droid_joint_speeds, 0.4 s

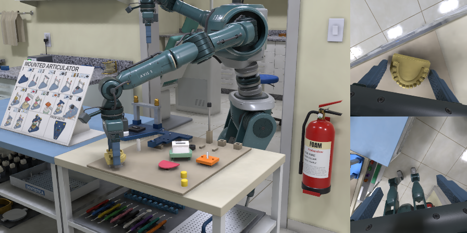R joints 116 37 -92 106 -66 97 -109, 398 -124 1191, 0 0 -100, 0 -100 0, 110. L joints 83 52 -112 40 109 -69 -2, 521 553 898, 0 0 -100, 22 -98 0, 84. Torso joints 463. Base. Camera 416 1707 1332, -7 -96 -26, -100 8 -2

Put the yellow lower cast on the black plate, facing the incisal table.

[0.00, 0.00, 0.00, 0.00, 0.00, 0.00, 0.00, 0.00, 0.00, 0.00, 0.00, 0.00, 0.00, 0.00, 0.00, 0.64, 0.000, 0.000, 0.000, 0.000]
